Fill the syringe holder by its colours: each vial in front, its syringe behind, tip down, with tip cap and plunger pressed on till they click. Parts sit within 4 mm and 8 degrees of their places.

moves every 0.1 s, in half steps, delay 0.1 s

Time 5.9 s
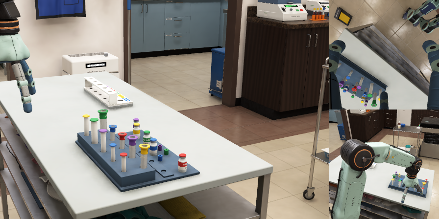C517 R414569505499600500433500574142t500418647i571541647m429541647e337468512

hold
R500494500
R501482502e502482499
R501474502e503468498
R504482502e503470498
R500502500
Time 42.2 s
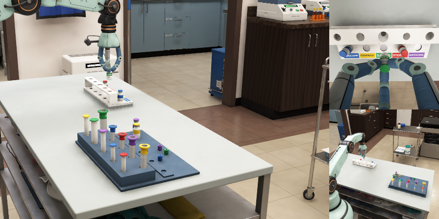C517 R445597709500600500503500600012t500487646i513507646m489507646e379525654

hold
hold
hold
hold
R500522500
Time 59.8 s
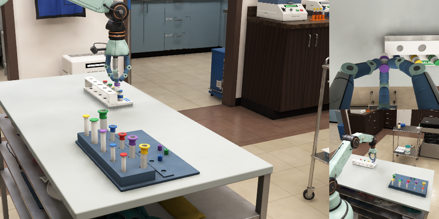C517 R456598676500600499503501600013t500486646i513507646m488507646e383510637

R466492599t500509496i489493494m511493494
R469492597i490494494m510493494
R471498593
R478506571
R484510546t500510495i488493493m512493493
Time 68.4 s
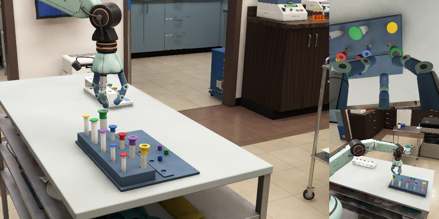C517 R460592581500600500515500599034t500475646i521512646m478513647e378508602

B499490500
B499482500
B499476500
B499471500
B498469500
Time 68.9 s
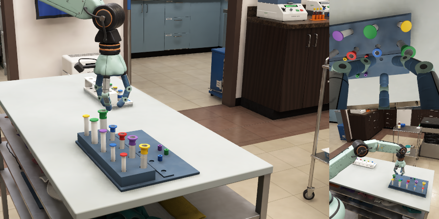C517 R464592573500600500515500599034t500475646i521512646m478513647e381508596

B498468500
B498469500
B498471500
B499475500
B499481500
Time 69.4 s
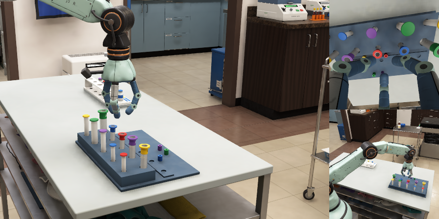C517 R471592557500600500515500599034t500475646i521512646m478513647e389508580

B499488500
B500495500
hold
hold
hold
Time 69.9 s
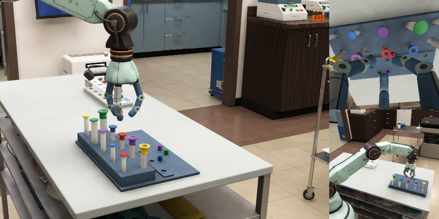C517 R473592554500600500515500599034t500475646i521512646m478513647e392508575

hold
R500520500
R498538501
R498542501
R500534500
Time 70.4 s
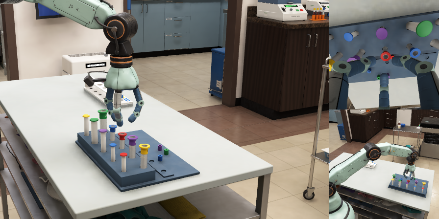C517 R473598554500600500515500599034t500475646i521512646m478513647e392510575

R500520500
hold
hold
R500500500
R500504500
R500520503498500501500
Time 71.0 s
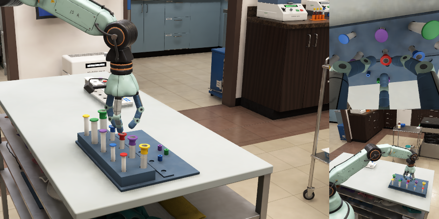C517 R473601554500600500515500599034t500475646i521512646m478513647e393511575

R499534506498500504500
R499540506498500504500
R500536503498500504500t500505500i495497500m505497500
R500524500t500511500i490494500m510494500
R500510500t500511500m510494500
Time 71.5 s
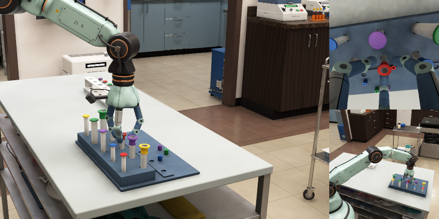C517 R473610555497600498515502599028t500478646i519511647m481511647e395516575

Rt500504499i495497498m506497498
Rt500503500i497498500m503498500
Rt500505498i494497497m506496497
Rt500510495i487493493m513492493
Rt500514492i482490488m519489487
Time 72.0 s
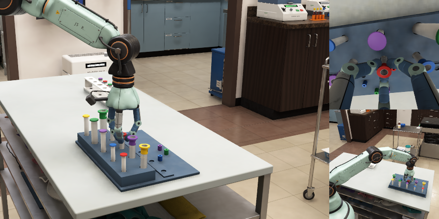C517 R473611555497600498515502599011t500487646i512506646m488507646e396517575

Rt500513493m518490488
Rm517490489
hold
Ri483491490
hold
R500498500
R500480500
R501458502
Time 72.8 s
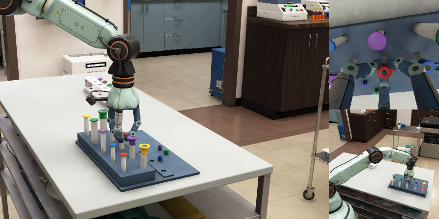C517 R473610555497600498515502599009t500488645i511506645m490506646e396517575

R505440506500502500500
R511432515500504497500
R521456532502510496500
R530490545503514498500
R525518534503510498500
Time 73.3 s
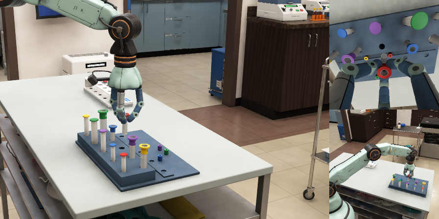C517 R475597558499600499519501598009t500488645i511506645m490506646e394512577

R509528513502504499500
R501520502
hold
hold
hold
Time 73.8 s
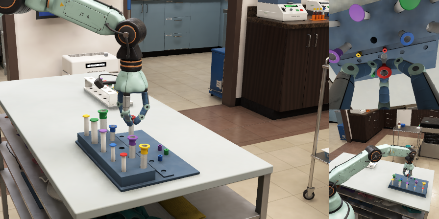C517 R478601563500600500524500597009t500488645i511506645m490506646e396517579

R498520501499500498500
R498538504
R498536504499500498500
R500524500
R500510500
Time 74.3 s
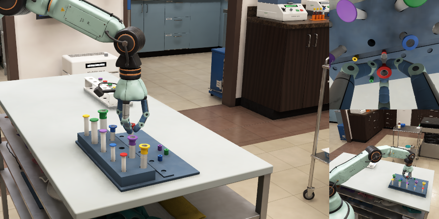C517 R478607564501600499524500597009t500488645i511506645m490506646e397518579

R500504500
hold
hold
R500510500t500515492i479489486m521488486
R500522500t500524485i469483475m530483474
R500528500t500526483i467482472m533481471
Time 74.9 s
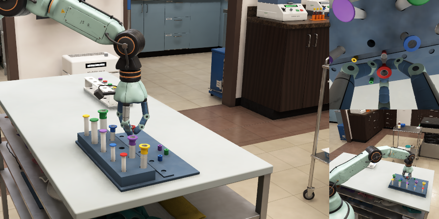C517 R478609563501600499524500597009t500488645i511506645m490506645e397519579

R500534500t500526482i467482471m533481470
R497534500501500502500t500527481i467481470
R497532500m534480469
hold
hold
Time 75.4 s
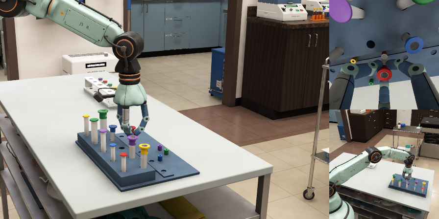C517 R478610563502600500524500597007t500489644i510506644m490506645e397519579

R498502501t500523486i471483477m530483476
R498476501t500520488i474485481m526485480
R503456500t500518490i476487483m524486483
R500446500t500516491i478488485m522487485
R497466500t500515492i479489486m520488486
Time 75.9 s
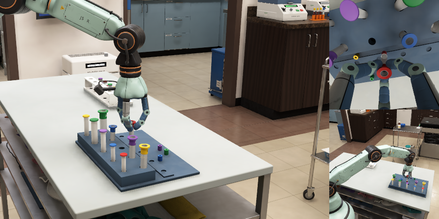C517 R478604564501600500524500597008t500488645i511506645m490506645e396517579

Rt500515492i480489487m519489487
R502500499t500514492i481490488
Ri482490488m518490488
Rt500514493i482490489
R498498504m517490489
R493492525t500513493i483491489
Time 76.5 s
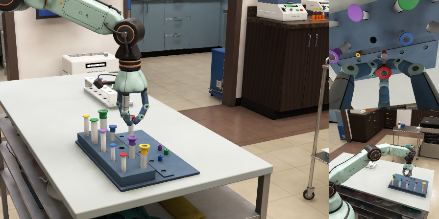C517 R478601563501600500524500597008t500487645i511506645m490506645e395515579

R486486548
R476484575
R468486598
R467490606
R465492608
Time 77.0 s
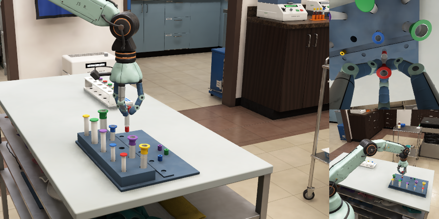C517 R473598579501600499524500597009t500487645i511506645m490506645e391505588

R465492608500498500500
R465494608500496500500
R465494605
R467496606501498502500
R465496608503496500500m516491490
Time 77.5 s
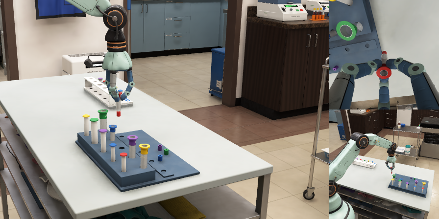C517 R464596609502600499522501598009t500487645i511506645m490506645e385496602

R465496605
R465494605500498500500
R465496608500498500500
R465498605
R465496608501498502500
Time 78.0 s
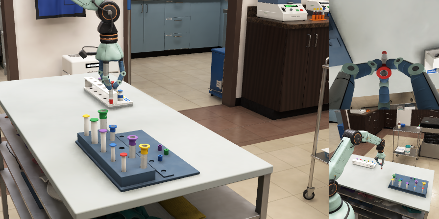C517 R454595638502600499520501598009t500487645i511506645m490506645e379493616

R465496608
R465498608502498499500
R465498605
R467496606500498500500
R467496606501498502500
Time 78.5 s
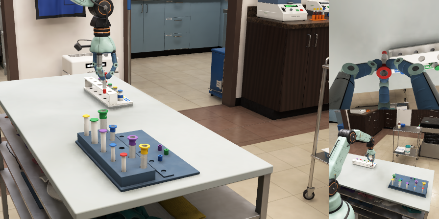C517 R445594668502600499518500598009t500487645i511506645m490506645e375495629

R465498605
R465496605502498499500
R464496606
R467498604500498500500
R469498597
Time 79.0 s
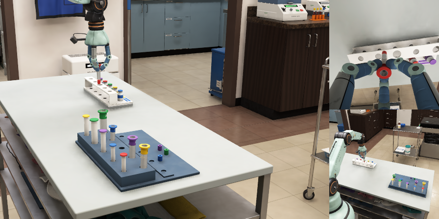C517 R435592697503600499517501599009t500487645i511506645m490506645e372503644

R474498576501498502500
R482498553503498500500
R491500529
hold
hold
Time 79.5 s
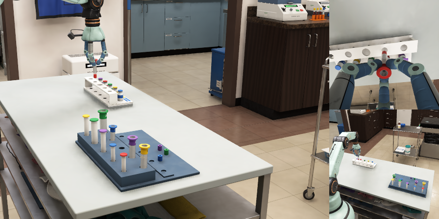C517 R429592716502600499515500599009t500487645i511506645m490506645e370513654

hold
R500522500498500501500
R500544500
R500550500
R502542499
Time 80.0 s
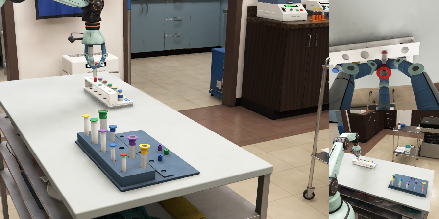C517 R429597716502600499515501599009t500487645i511506645m490506645e370516655

R502526499
R500508500
hold
hold
R500500500
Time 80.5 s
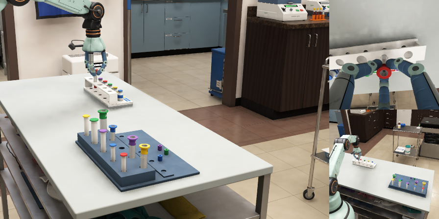C517 R429603716502600499515501599009t500487645i511506645m490506645e371518655

R500502500t500514492m515490490
R500514500
R500526500
R500526500
R500520500
R500510500
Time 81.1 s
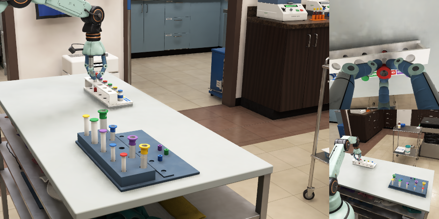C517 R429607716502600499515501599009t500488645i511506645m489506646e372520656

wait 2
Rt500507497i491495495m508495496
Rt500499500i499500500m501500500
Rt500498500i502501500m498501500
Rt500496500i503502500m497502500
Rt500491500i508505500m492505500
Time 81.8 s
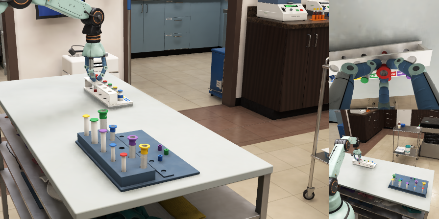C517 R429608716502600499515501599012t500486646i512507646m488507646e372520656

Rt500491500i509505500m491505500
Rt500494501i506504501m494504501
hold
hold
hold
R500474500t500499500i501500500m499500500
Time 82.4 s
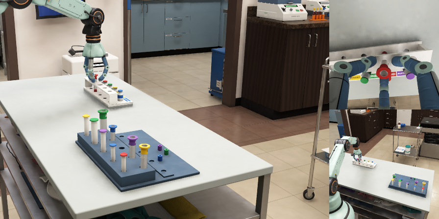C517 R429608716502600499515501599032t500476647i521512646m479512647e372520656

R501448494
R506434471
R510438443
R514456418498496501500
R514480401498494501500
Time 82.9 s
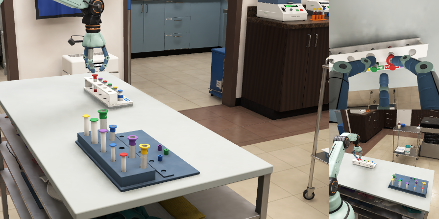C517 R431596709502600499515501599034t500475647i521512646m478512647e371510651

R516496394498496501500
R517498395500496500500
R517498395500496500500
R516498394498496501500
R516498394498496501500
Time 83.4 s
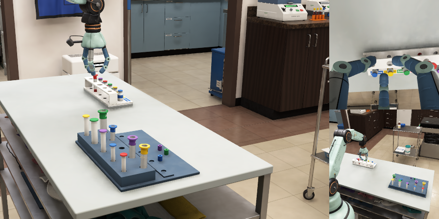C517 R435593681502600500511500599034t500475647i522512646m478512647e370494635

R517498395500496500500
R518500393498496501500
R516500394498496501500
R516498397500496500500
R516498397500496500500
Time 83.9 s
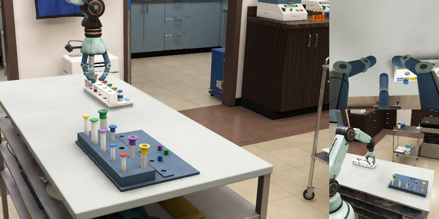C517 R439593651501600500507500600034t500475647i522512646m478512647e371486621

R518500393498496501500
R517500395498496501500
R517498395498496501500
R516498397500496500500
R514500398500496500500
